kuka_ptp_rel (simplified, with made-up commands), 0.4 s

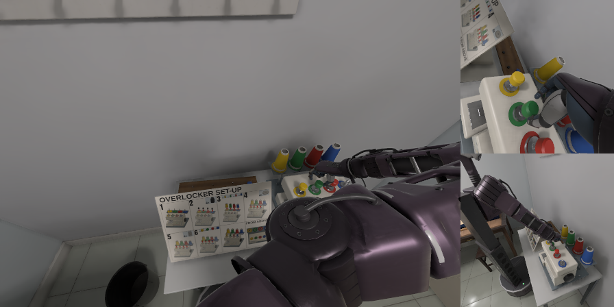R joints 57 132 -116 104 2 23 73, 107 -534 248, 0 0 -100, 100 -4 0, 23, tips 6 13 104, 13 61 105, 6 36 63, -8 34 56, -18 33 50. Torso joints 769. Base. Head -45 46. Camera 106 -63 751, 49 -49 -72, -71 -71 0

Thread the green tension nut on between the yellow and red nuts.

PTP_REL {A1 1.84, A2 2.71, A3 -3.28, A4 -1.09, A5 -0.26, A6 3.02, A7 -2.74}
GRIP(16.2)
SET_thumb({thumb_x 1.6, thumb_y 1.1, thumb_z 0.2})
